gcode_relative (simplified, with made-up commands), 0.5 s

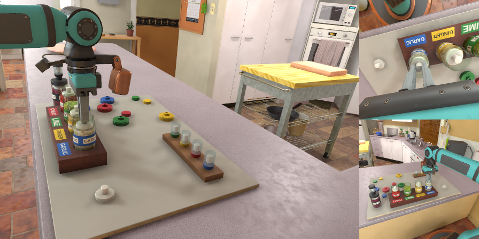R 408 114 142, 0 0 -100, -7 100 0, 16. Camera 345 -563 432, 42 82 -40, 90 -42 9

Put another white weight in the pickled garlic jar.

G91 G1 X0.1 Y-0.7 Z-0.3 A0.2 B-0.2 C-0.5 S30.8
